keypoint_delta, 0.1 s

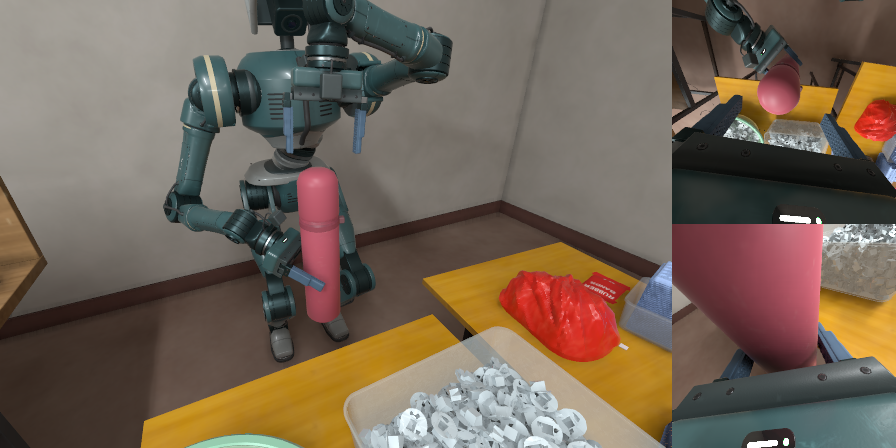R -35 392 544, 87 41 -27, -30 0 -95, 76. L -25 126 551, -8 99 -8, 97 9 24, 110. Camera 527, -1 45 89, 100 3 0

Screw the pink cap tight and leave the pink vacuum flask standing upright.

R498496491498499466488498491 L530501525477509469481478474
